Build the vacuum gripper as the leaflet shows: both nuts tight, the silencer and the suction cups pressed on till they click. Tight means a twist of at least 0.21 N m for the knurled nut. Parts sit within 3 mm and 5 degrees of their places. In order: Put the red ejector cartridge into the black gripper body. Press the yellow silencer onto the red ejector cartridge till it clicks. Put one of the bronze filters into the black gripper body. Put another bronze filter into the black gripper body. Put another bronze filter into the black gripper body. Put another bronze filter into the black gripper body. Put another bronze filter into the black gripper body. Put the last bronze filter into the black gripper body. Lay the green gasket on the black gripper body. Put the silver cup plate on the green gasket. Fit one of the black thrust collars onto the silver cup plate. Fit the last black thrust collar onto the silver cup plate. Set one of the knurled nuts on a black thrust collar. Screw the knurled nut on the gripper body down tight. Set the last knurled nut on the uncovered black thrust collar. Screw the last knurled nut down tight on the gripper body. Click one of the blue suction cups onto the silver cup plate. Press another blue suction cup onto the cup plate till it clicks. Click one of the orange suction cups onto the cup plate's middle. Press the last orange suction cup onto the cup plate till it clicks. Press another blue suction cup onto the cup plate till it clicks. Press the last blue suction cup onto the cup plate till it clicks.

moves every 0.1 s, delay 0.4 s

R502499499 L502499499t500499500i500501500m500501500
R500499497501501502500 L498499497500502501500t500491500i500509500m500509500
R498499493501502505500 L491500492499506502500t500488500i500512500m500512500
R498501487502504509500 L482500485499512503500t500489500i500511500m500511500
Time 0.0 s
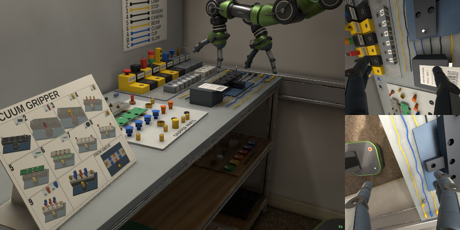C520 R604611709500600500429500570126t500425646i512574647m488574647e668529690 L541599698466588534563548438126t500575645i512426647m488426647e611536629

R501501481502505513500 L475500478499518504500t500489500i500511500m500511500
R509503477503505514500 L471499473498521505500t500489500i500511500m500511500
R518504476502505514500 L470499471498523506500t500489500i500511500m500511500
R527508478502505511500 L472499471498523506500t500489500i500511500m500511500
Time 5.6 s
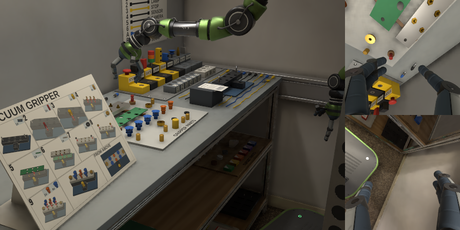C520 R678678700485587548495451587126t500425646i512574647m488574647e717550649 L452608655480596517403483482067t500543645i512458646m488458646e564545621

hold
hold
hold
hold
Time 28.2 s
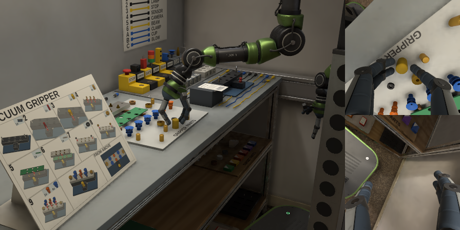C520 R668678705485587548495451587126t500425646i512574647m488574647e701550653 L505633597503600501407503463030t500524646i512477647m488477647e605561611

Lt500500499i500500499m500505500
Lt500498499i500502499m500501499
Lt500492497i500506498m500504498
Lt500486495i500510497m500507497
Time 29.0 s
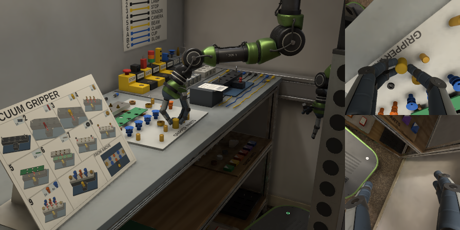C520 R668678705485587548495451587126t500425646i512574647m488574647e701550653 L505633597503600501407503463016t500517646i512482646m488484646e605561611

L500482500i500510497
L501466501500497500500
L503451503500491500500
L507443510500485500500
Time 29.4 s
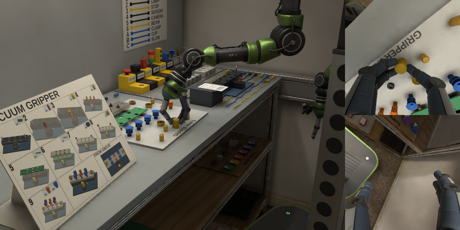C520 R668678705485587548495451587126t500425646i512574647m488574647e701550653 L505633597503600501407503463015t500515645i512482647m488484646e605561611

L514443520500481500500t500489495i500511496m500509497
L521452533500480499500t500487495i500513496m500510497
L528465544500480499500t500486494i500514495m500511496
L532479551500480499500
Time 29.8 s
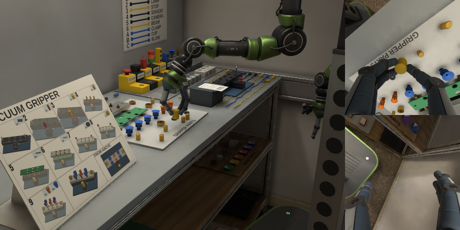C520 R668678705485587548495451587126t500425646i512574647m488574647e701550653 L506622597502600501409503458015t500515645i512482647m488484646e606561611

L535490555500480500500
L536496557500483500500
L537500558
L536500557500497499500
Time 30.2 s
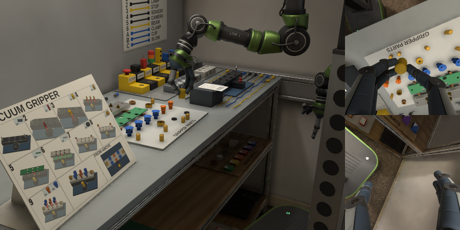C520 R668678705485587548495451587126t500425646i512574647m488574647e701550653 L512606608502600502421503439014t500515645i512482647m488484646e610561611

L536501557501504499500
L536501557501508499500
L537501558501511499500
L537501558501512499500
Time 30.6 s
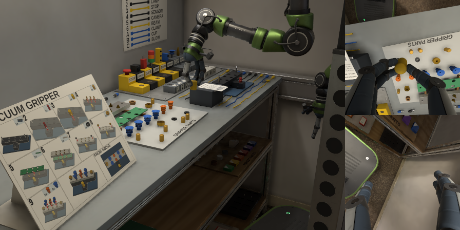C520 R668678705485587548495451587126t500425646i512574647m488574647e701550653 L522605625501600502433502426014t500515645i512482647m488484646e613560606

L536501558501512499500
L536501558501512499500
L536501558500512499500
L537500558500512499500
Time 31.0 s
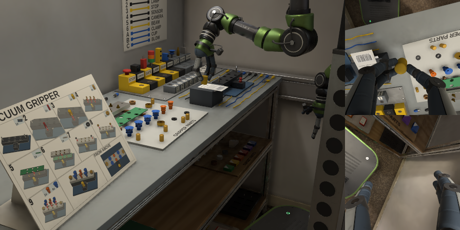C520 R668678705485587548495451587126t500425646i512574647m488574647e701550653 L535605647501600502427502432014t500515645i512482647m488484646e612560602

L537501558500512499500
L537500558501512499500
L537500558501513499500
L537500558501512499500
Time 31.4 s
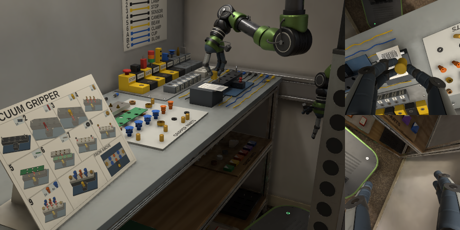C520 R668678705485587548495451587126t500425646i512574647m488574647e701550653 L547605666501600501418502442014t500515645i512482647m488484646e607560603

L536501558500512499500
L536500558500512499500
L536500557500512499500
L536501557501512499500
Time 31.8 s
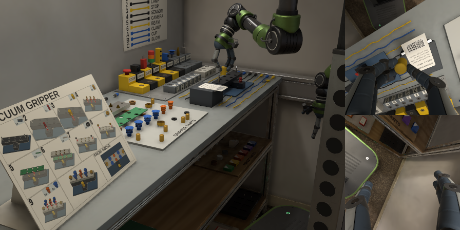C520 R668678705485587548495451587126t500425646i512574647m488574647e701550653 L559605685502600501411502454014t500515645i512482647m488484646e601561610

L536503556501512499500
L534511553501510499500
L531523548501507499500
L524532537t500487495m500511496
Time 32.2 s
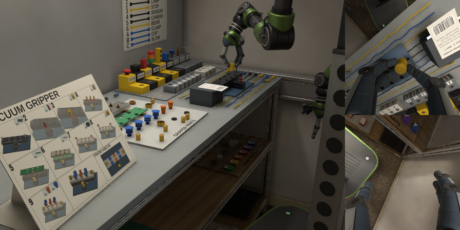C520 R668678705485587547495451587126t500425646i512574647m488574647e701550653 L570605705502600500406502467014t500515645i512482647m488484646e599560624

L515533523501502500500
L507526510
L502515502
hold
